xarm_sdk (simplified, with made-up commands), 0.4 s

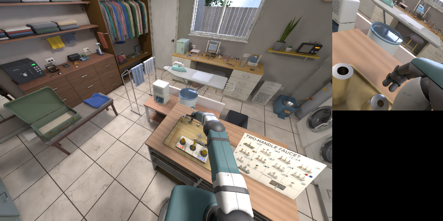R 788 190 69, 1 21 -98, 100 -6 0, 58, tips 15 10 125, 24 82 125, 6 83 126. Base. Camera 16 199 941, 66 22 -71, 32 -95 0
arm.set_servo_cartesian([788.2, 190.4, 68.6, -179.8, -12.3, 86.8])
arm.set_gripper_position(514)
arm.move_thumb(15.0, 9.9, 124.5)
arm.move_index(24.1, 82.4, 125.2)
arm.move_middle(6.0, 83.5, 125.5)
base.move(0.0, 0.0, 0.0)

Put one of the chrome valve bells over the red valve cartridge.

arm.set_servo_cartesian([789.1, 189.9, 46.9, -179.8, -12.3, 86.8])
arm.set_gripper_position(406)
arm.move_thumb(15.0, 15.9, 124.5)
arm.move_index(24.1, 75.1, 125.2)
arm.move_middle(6.0, 75.9, 125.6)
